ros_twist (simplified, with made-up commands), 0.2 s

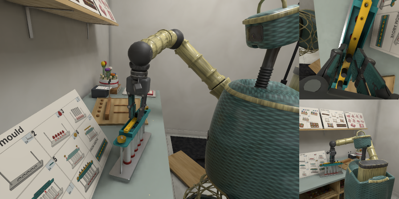R 503 199 194, 0 0 -100, 100 8 0, 23. Base. Camera 282 745 474, 28 -89 -35, -94 -33 8

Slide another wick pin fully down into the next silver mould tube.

twist: {linear: {x: 0.000, y: 0.000, z: 0.037}, angular: {x: 0.00, y: 0.00, z: 0.00}}
gripper: {position: 0.023}
cmd_vel: {linear: {x: 0.000, y: 0.000}, angular: {z: 0.00}}
